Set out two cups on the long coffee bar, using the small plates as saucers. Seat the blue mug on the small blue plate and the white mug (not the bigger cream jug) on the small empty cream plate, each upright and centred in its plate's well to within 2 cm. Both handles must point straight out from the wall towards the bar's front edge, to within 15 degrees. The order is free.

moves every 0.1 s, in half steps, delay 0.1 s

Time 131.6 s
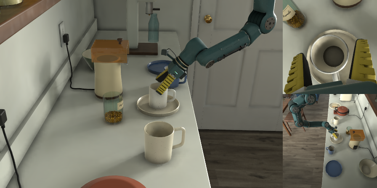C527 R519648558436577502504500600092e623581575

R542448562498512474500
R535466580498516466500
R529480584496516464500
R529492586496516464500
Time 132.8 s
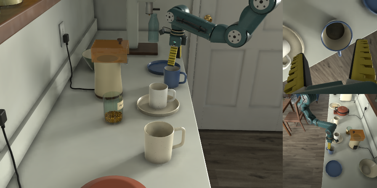C527 R540639609497600500535501594092e592589555

R508500520
R502500508
hold
Re496520504
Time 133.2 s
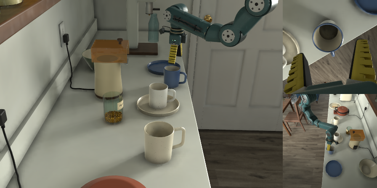C527 R541639612500600499537501593092e590589556

hold
hold
R492518502
R486536504
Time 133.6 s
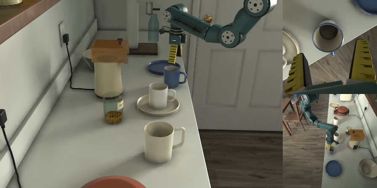C527 R541639612500600500537500593092e590590556

R486554504
R490562502502500500500
R494550502
R498532500500500500463
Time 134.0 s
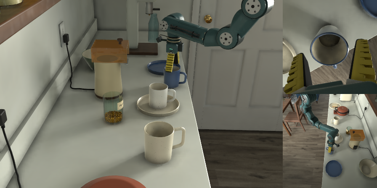C527 R538651612501600500537500593092e589592558

R500518500
R500510500
Re504508498
hold
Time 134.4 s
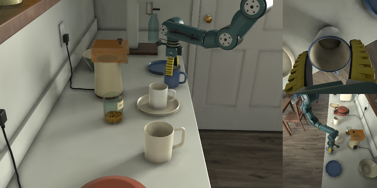C527 R538655612501600500537500593077e588593558

hold
hold
hold
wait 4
R500480502
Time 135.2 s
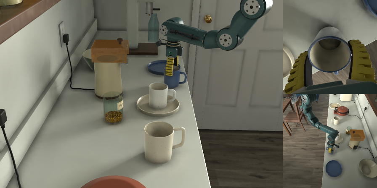C527 R538655613501600500537500593076e588594558

R500464500
R498452500
R500450500
R500466502
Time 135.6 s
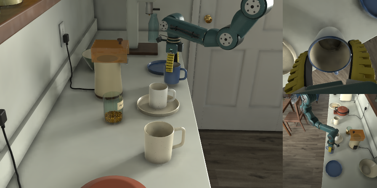C527 R538649612500600500537500593076e588593558

R500488500500500500500
hold
hold
hold
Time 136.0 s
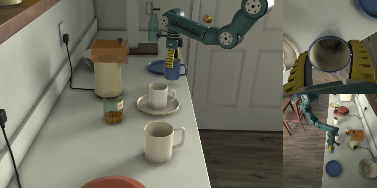C527 R538644613500600500537500593076e588592558

hold
hold
hold
R500500500
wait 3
R496496516500498500500
R492492534500496500500
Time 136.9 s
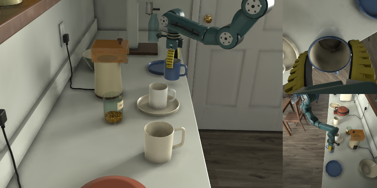C527 R538645613500600500537500593076e588592558

R488490560500492500500
R485490578500486500500
R483490594500482500500
R485492598502480500500
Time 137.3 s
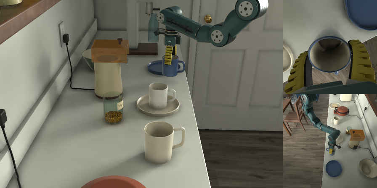C527 R536643624500600499531501595076e580592565

R487494600502480500500
R489498600502478500500
R489504602502478500500
R489510598502480500500
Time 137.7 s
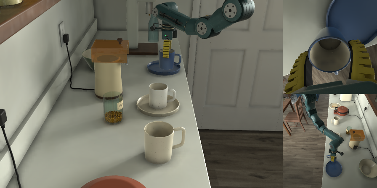C527 R532643648500600499513501599076e566586585

R489518588502484500500
R491526572502488500500
R496532544
R498532520502498502500
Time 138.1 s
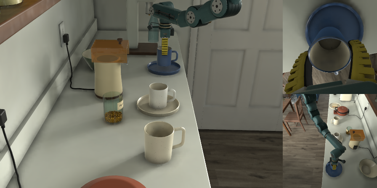C527 R531648665500600499502501600076e560579599

R500528504502498500500
R500518500
R498506500
hold
